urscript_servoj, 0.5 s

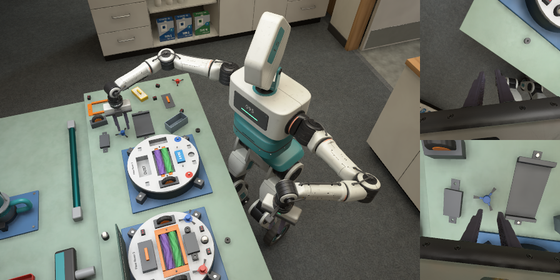R joints 96 61 -107 60 -81 82 -69, 513 -530 79, 0 1 -100, -92 39 0, 36. L joints 113 78 -97 110 100 -103 52, 382 399 207, 0 0 -100, 32 -95 0, 25. Torso joints 362. Base. Camera 948 705 1440, -41 -50 -77, -77 64 -1
servoj([1.6789, 1.0657, -1.8627, 1.0536, -1.4188, 1.4267, -1.1965]) # right
rq_move(184) # right
servoj([1.9725, 1.3676, -1.6947, 1.9273, 1.7439, -1.7952, 0.9043]) # left
rq_move(205) # left
set_torso([0.362])
set_base([0.000, 0.000, 0.0000])

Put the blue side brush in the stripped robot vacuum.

servoj([1.6069, 1.0345, -1.8659, 0.9157, -1.3920, 1.3708, -1.3056]) # right
servoj([1.9741, 1.3660, -1.6935, 1.9257, 1.7454, -1.7982, 0.9048]) # left
